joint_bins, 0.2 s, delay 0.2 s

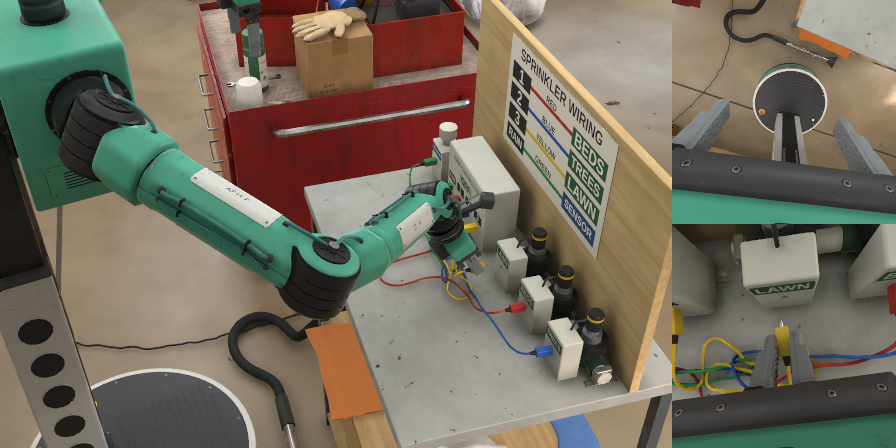R joints 59 53 -81 90 47 -55 55, 692 -371 63, 49 -6 -87, -12 -99 0, 13. L joints 101 39 -80 124 -74 99 -93, 430 122 391, 0 0 -100, 0 -100 0, 110. Torso joints 766. Base. Camera -29 -1411 1167, 30 72 -62, 91 -41 -4

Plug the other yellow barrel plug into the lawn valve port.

128 127 128 127 127 128 129 0 128 128 128 128 128 128 128 255 128 128 128 128
